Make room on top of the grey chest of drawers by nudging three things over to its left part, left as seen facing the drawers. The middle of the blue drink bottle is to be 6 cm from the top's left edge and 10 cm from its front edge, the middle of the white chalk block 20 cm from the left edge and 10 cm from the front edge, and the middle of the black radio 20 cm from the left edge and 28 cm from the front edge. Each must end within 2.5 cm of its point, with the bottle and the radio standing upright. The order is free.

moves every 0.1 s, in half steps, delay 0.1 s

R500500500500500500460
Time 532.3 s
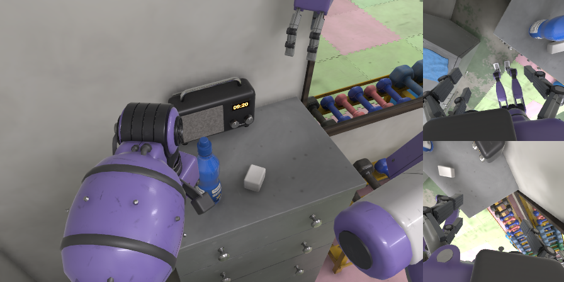C547 R553623449500600500543500590128e627577413 L473639331500600500543500590128e471592248

R490510490499502502460
R475526475494508506460
R461544459491512508460
R449558448487514511460
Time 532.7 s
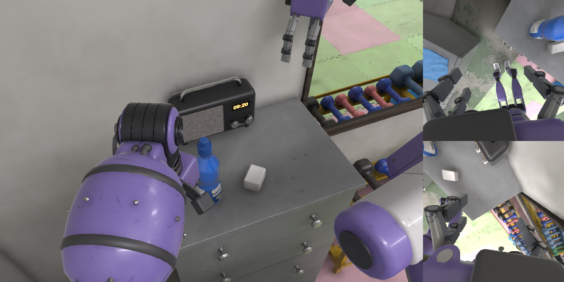C547 R549627445497600497547504588106e627578413 L473639331500600500543500590128e471592248

R442564440486516513460
R441564439485518514460
R441566439485518514460
R441566439485518514460
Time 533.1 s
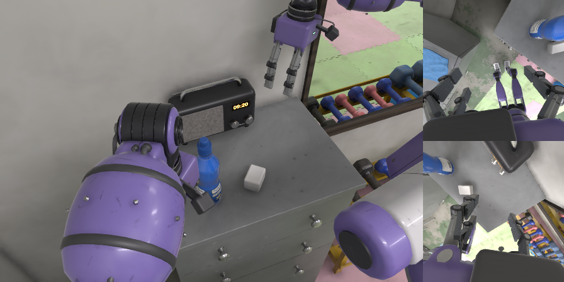C547 R535642431486598487558518580058e625583418 L473639331500600500543500590128e471592248

R441566439487518515460
R442566440487516515462
R442566440485516514500
R440568440486518513500
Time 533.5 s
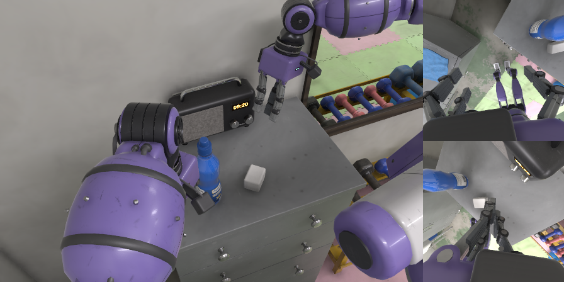C547 R523657418475595480565532569000e622591423 L473639331500600500543500590128e471592248

R440570440486518513500
R441570441485516514500
R443570442487516515500
R445572443488516514500
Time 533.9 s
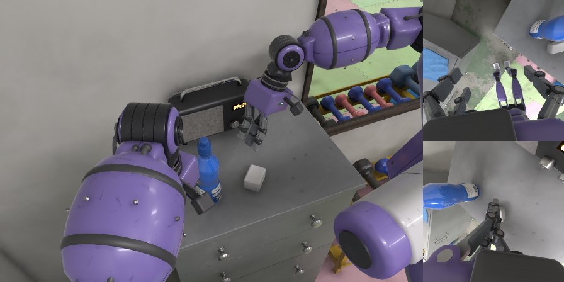C547 R510672405463590475570545556000e616610432 L473639331500600500543500590128e471592248

R447572444488516514500
R447574447488516514500
R456564456490514510500
R469550469493510508500
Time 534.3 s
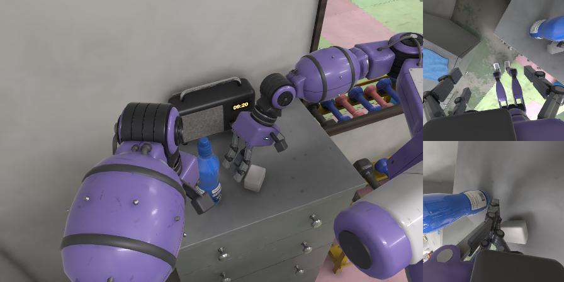C547 R500688394453584471571555544000e609631435 L473639331500600500543500590128e471592248

R483530481496506507500
hold
R500502500
hold
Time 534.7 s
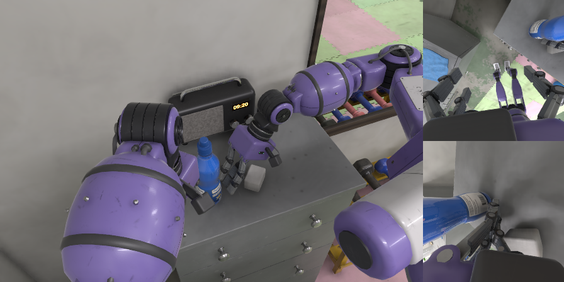C547 R498691391450582471571558541000e608635435 L473639331500600500543500590128e471592248

hold
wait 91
R487502495500498500500
R474502490500496500500
R470502488
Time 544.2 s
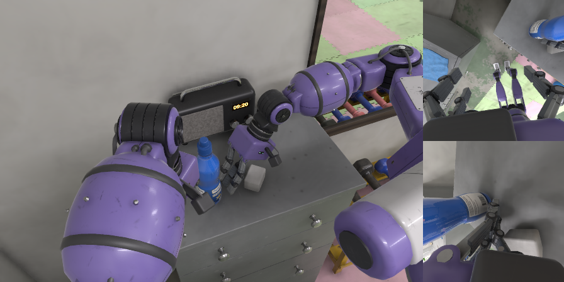C547 R497691391450582471570558541000e607636435 L473639331500600500543500590128e471592248

R469500485
R465500480
R459500475
R458500474
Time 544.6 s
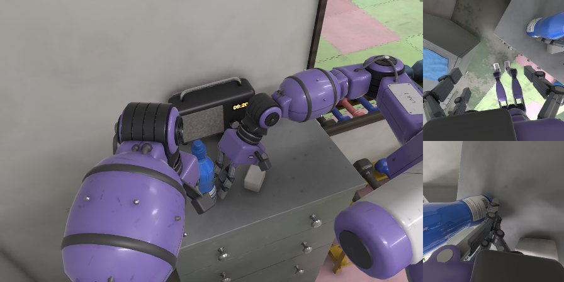C547 R489692387451582470570557542000e596645435 L473639331500600500543500590128e471592248

R457500475500500500500
R458500474
R458500474
R461500476
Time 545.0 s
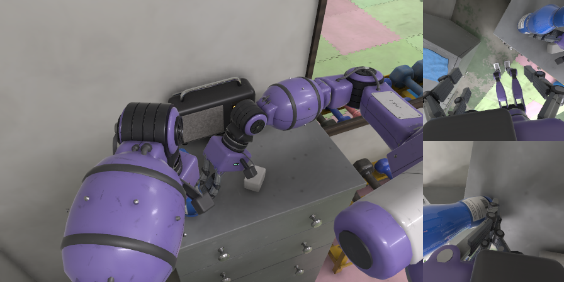C547 R479692381451582470570557543000e585651432 L473639331500600500543500590128e471592248

R465500480
R479500488
hold
R500498500
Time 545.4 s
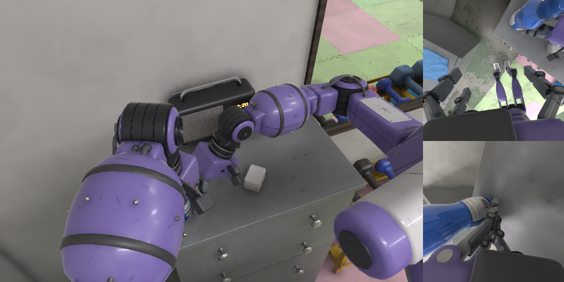C547 R473692378451582470570557543000e579653431 L473639331500600500543500590128e471592248

hold
R500500500
hold
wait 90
R522492515500492500500
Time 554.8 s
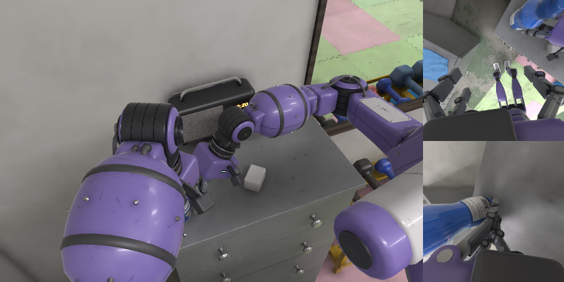C547 R473692378451582470570557542000e579653431 L473639331500600500543500590128e471592248

R548482532500484500500
R571474545500480500500
R586472551500476500500
R589470558498474499500
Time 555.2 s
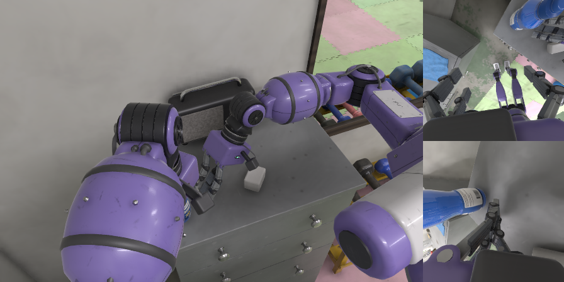C547 R485688385454582465564557551000e589648434 L473639331500600500543500590128e471592248

R589472562498472499500
R588474564501472498500
R590478560501472498500
R592490557498472499500e563408485
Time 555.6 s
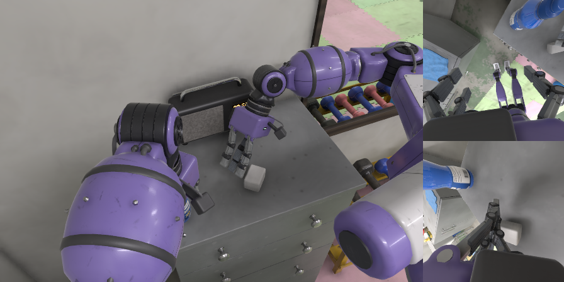C547 R504682398462582457553557563000e609633435 L473639331500600500543500590128e471592248

R591504550498472499500e548378477
R577524539501472498500e523410481
R556542527501474498500e510484494
R526550515498478499500
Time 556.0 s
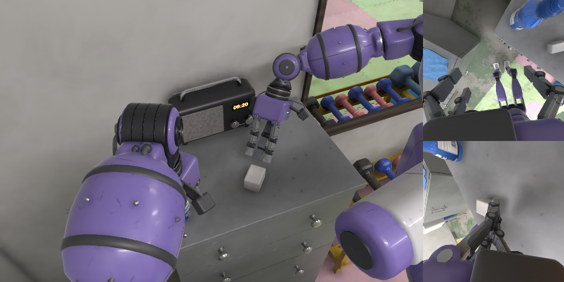C547 R522684408472582450539557572000e619612431 L473639331500600500543500590128e471592248

R501548507500484500500
R490530501501492498500
hold
hold
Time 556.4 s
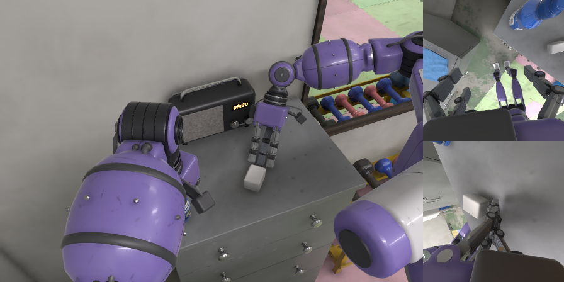C547 R522692410478582447532557575000e619626434 L473639331500600500543500590128e471592248

hold
hold
hold
hold
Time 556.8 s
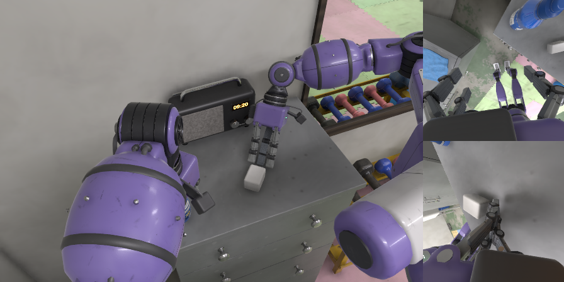C547 R522692410478582447533557575000e619626433 L473639331500600500543500590128e471592248

hold
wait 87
R495500488
R493500475500502500500
R494502474500510500500
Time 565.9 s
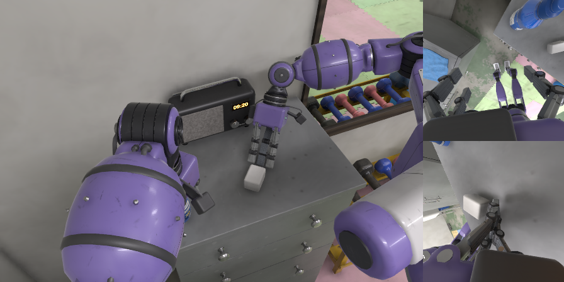C547 R522692408477582447533557575000e618626434 L473639331500600500543500590128e471592248

R497500477500520500500
R498498478500526500500
R497498477499530502500
R495500476499532502500
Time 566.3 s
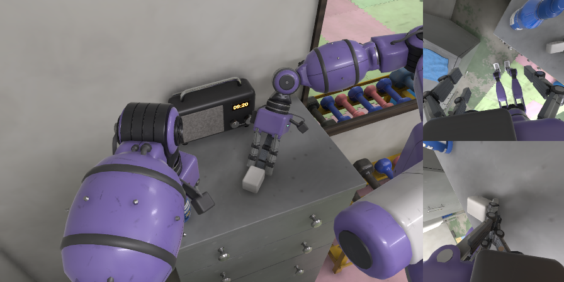C547 R521692403470582452544557569000e621614432 L473639331500600500543500590128e471592248

R496500479500532500500e472386473
R494500483500530500500
R491498483500530500500
R494500483500530500500
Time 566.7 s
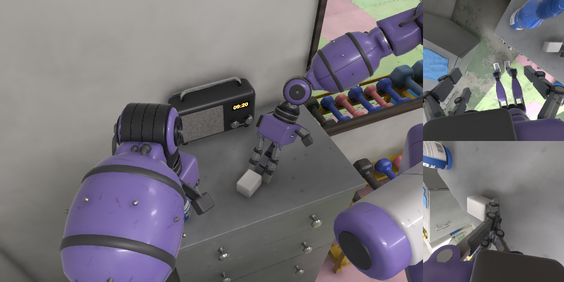C547 R520692398459582460559557557000e616595426 L473639331500600500543500590128e471592248

R491500483500528500500
R484500484500518500500
R474500485500508500500
R465500485500504500500e453484494
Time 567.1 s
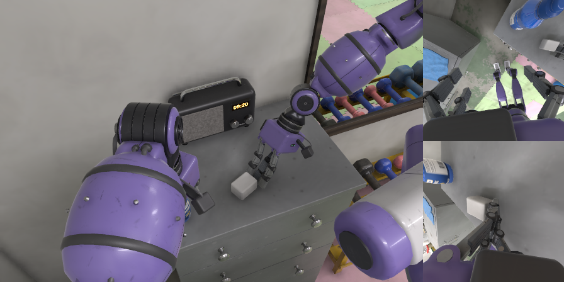C547 R517692394453582468568557546000e610588424 L473639331500600500543500590128e471592248

R459500483
R457500482
R462498483
R478498490
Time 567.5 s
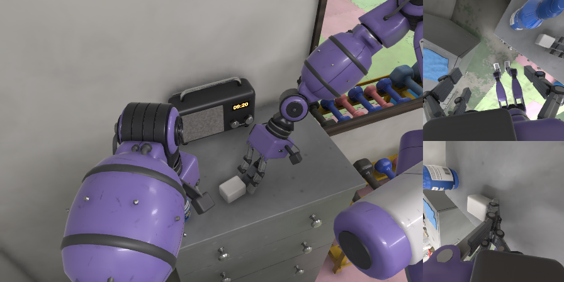C547 R508692390453582468569557545000e598585422 L473639331500600500543500590128e471592248

hold
hold
hold
hold
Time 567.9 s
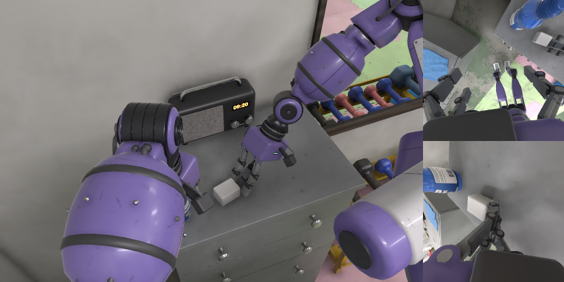C547 R507692390453582468568557545000e597585422 L473639331500600500543500590128e471592248

hold
R500500500
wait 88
R509492512506496506500
R519484523513490510540
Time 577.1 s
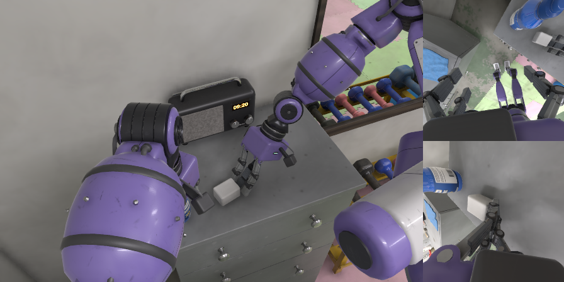C547 R507692390452582468568557545000e597585422 L473639331500600500543500590128e471592248

R529478530520486514540
R534476538523484516540e561486491
R533476539522484517540e563490490
R532480541522484517540e561494489
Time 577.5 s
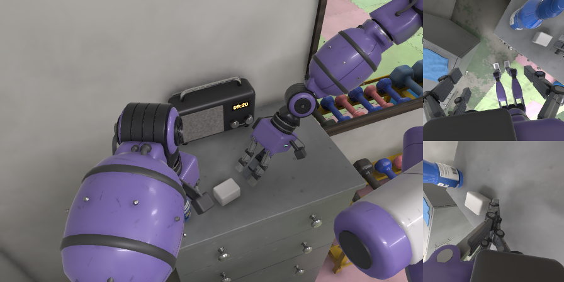C547 R512688396447581474558557559000e609584421 L473639331500600500543500590128e471592248

R534482545523484516540e561496486
R535482548523484516540e562500484
R534486549525484517540
R533490551525484517540
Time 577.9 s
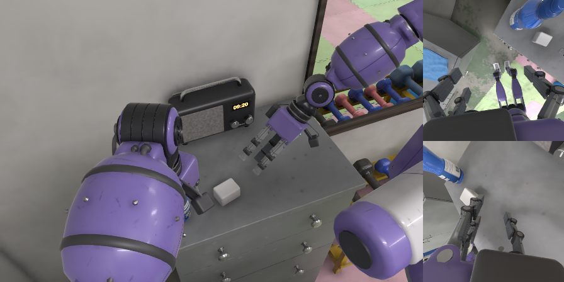C547 R519683406439577481542552574062e623583419 L473639331500600500543500590128e471592248

R534492554524484518540
R533496555524482518527
R531500559525482517500
R526504559525484517500
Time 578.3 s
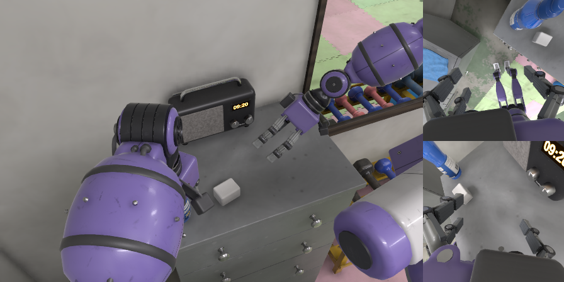C547 R527681419430570486523540589127e640591416 L473639331500600500543500590128e471592248

R519506559524484518500
R514510561524482518500
R506514563526482519500
R496516564526484519500
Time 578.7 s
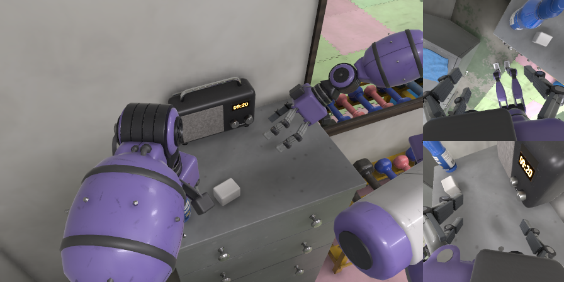C547 R531682430423563489508527596127e647600415 L473639331500600500543500590128e471592248

R485518563525484517500
R474518561525484517500
R471516555522486515500
R474514542516490512500
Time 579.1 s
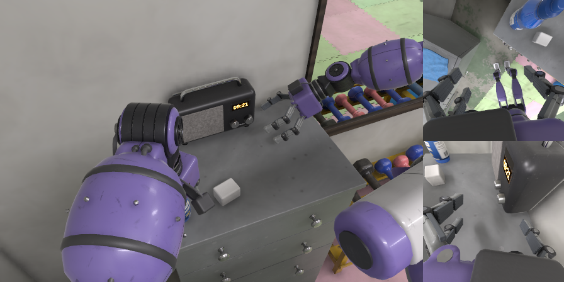C547 R527687445416553489491507599127e645616420 L473639331500600500543500590128e471592248

R481508526509494508500e487532511
R490504510505498503500
hold
hold
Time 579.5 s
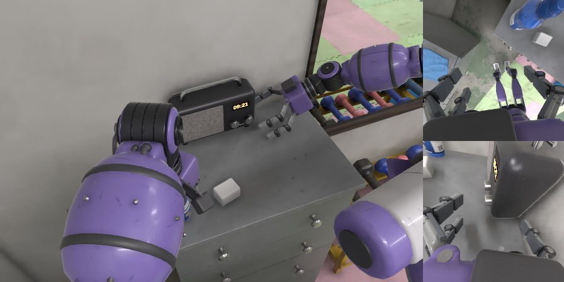C547 R523688450414550488486500599127e643621422 L473639331500600500543500590128e471592248

hold
R494500499
R486500497
R481498494
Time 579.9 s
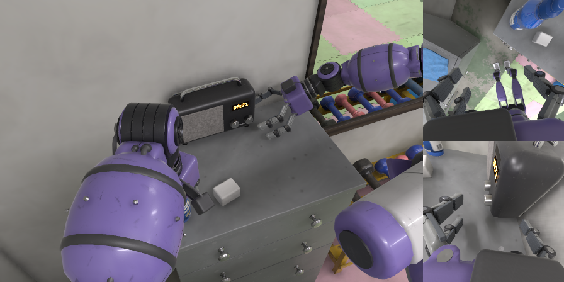C547 R523688450414550489487500599127e643620422 L473639331500600500543500590128e471592248

R482498492500502500500
R485498487
R488500481
R484500475
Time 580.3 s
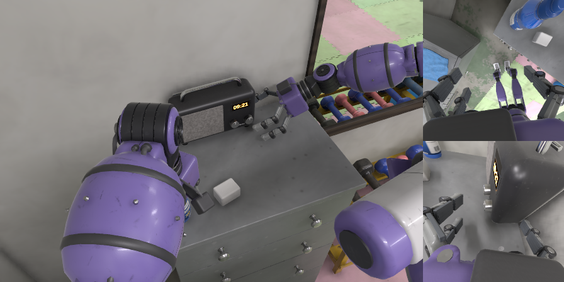C547 R520688449414550490489500599128e641619423 L473639331500600500543500590128e471592248

R482500471
R482498471
R485498473498494499500
R488498481
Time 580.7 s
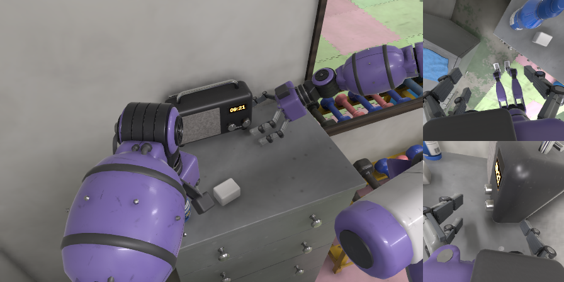C547 R517688444414550492490499599128e640618423 L473639331500600500543500590128e471592248

hold
hold
hold
R495498504501496494500
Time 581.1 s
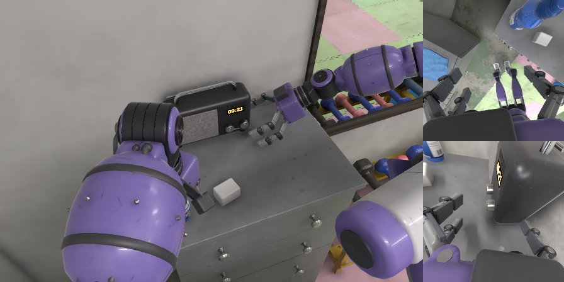C547 R517688443414550491489500599128e640618423 L473639331500600500543500590128e471592248

R498496512501498487500
R502498522501500482500
R508504527502502480500
R509508524502502485500
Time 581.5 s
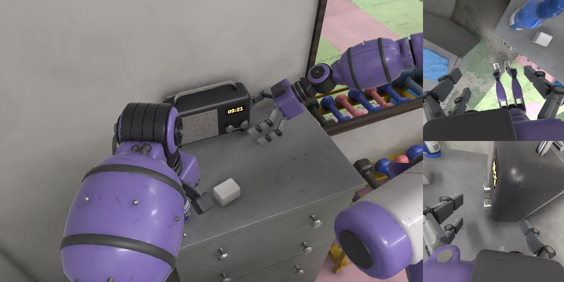C547 R517688446419559492490500599127e635610425 L473639331500600500543500590128e471592248

R507510516501502489500
R504506509501500494500
hold
hold
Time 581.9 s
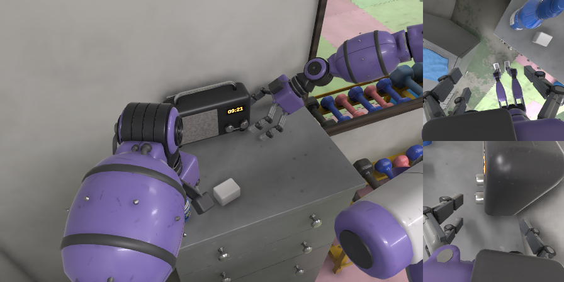C547 R518689449424564493490500600127e633609426 L473639331500600500543500590128e471592248

hold
R489500499
R478500499
R472500496
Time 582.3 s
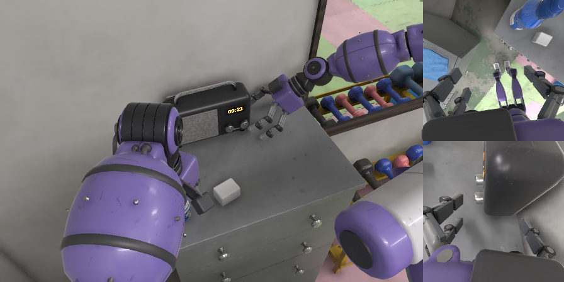C547 R517689449424564492490500600127e631608427 L473639331500600500543500590128e471592248

R474500492
R475500491500498500500
R475500488500494500500
R474500485500490500500
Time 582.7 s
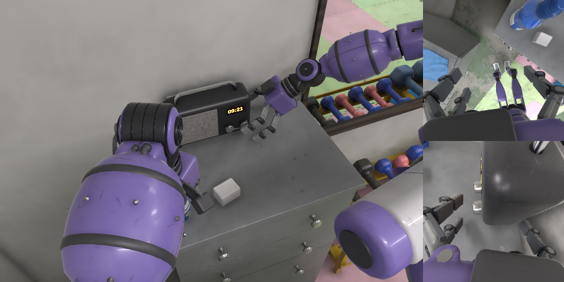C547 R512689448424564493490500600128e628608428 L473639331500600500543500590128e471592248

R475500483500488500500
R476500482500488500500
R477500480500486500500
R473498475500490500500
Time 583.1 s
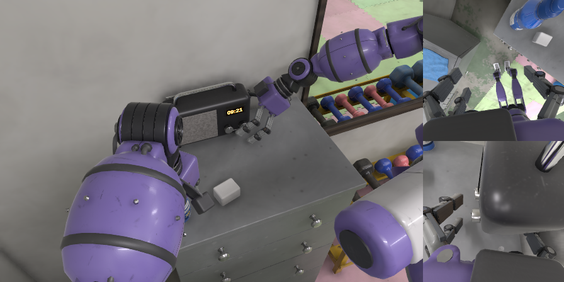C547 R507690445425564486482500598128e621607430 L473639331500600500543500590128e471592248

R468500471500494500500
R465500464
R466504462
R481504457
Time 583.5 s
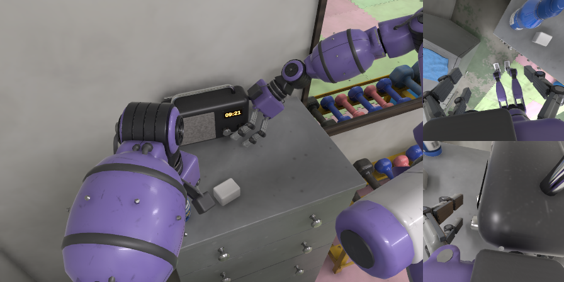C547 R501689440424563484479500598128e616606431 L473639331500600500543500590128e471592248

R500502456
R510500450
R513500450
R513500450
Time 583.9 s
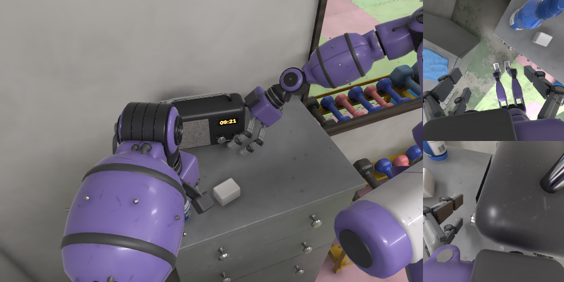C547 R501689431425564484479500598128e619606430 L473639331500600500543500590128e471592248

R509500452
R507500456
R503500458500500500500
R501500470
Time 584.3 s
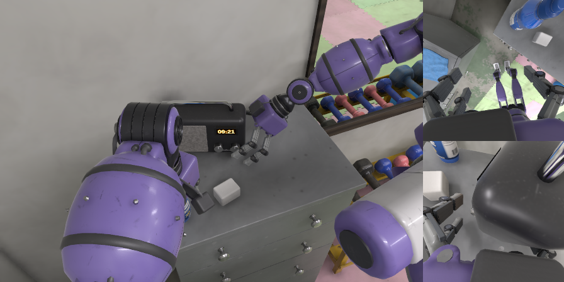C547 R503690422425564484479500598128e622607430 L473639331500600500543500590128e471592248

hold
hold
hold
R520494497
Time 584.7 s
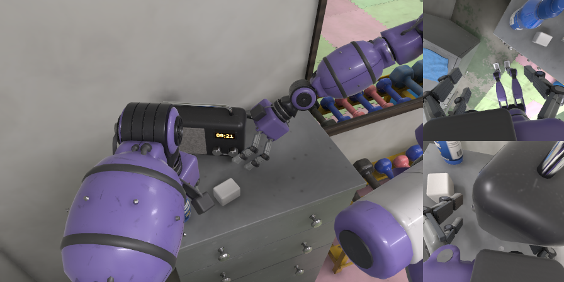C547 R503690421425564485480500598128e622607430 L473639331500600500543500590128e471592248

R540490502
R560484509
R570482510498498499500
R575480510
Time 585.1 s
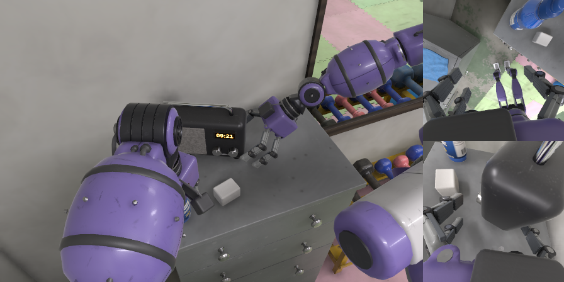C547 R513687422425564484479500598127e636609424 L473639331500600500543500590128e471592248

R575476510500498500500
R569462512
R563448515
R560440516e564524449
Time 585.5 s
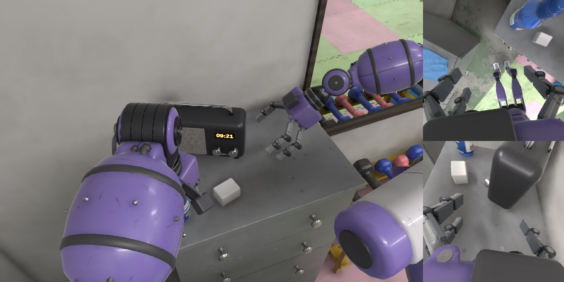C547 R527681424425564484478500598127e650612416 L473639331500600500543500590128e471592248

R554440515
R541450512
R529466510
R513482505
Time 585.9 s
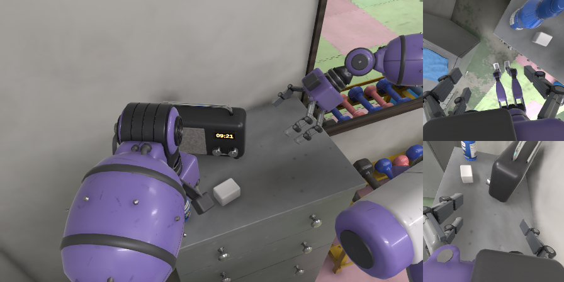C547 R538669427425564484478500598127e662616406 L473639331500600500543500590128e471591248

hold
hold
hold
hold
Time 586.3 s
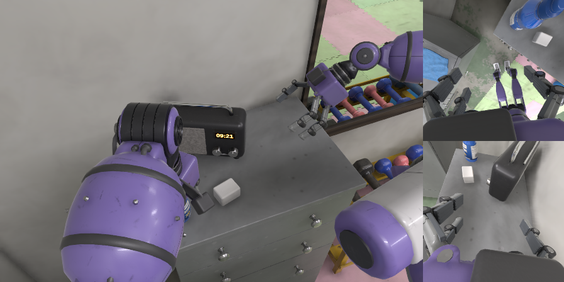C547 R540667427425564483478500598127e663616405 L473639331500600500543500590128e471591248

hold
hold
hold
hold
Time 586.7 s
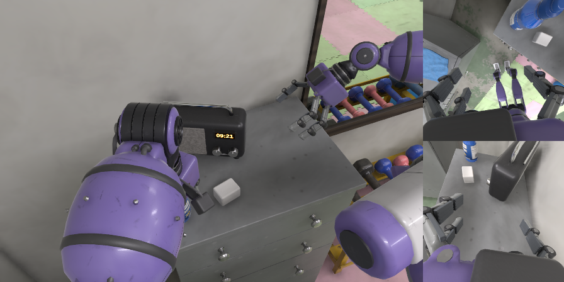C547 R540667427425564483478500598127e663616405 L473639331500600500543500590128e471591248

hold
hold
hold
hold
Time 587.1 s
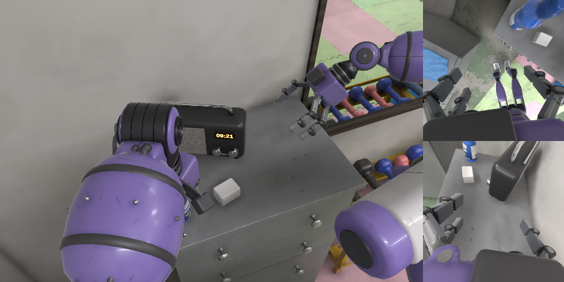C547 R540667427425564483478500598127e663616405 L473639331500600500543500590128e471591248

done
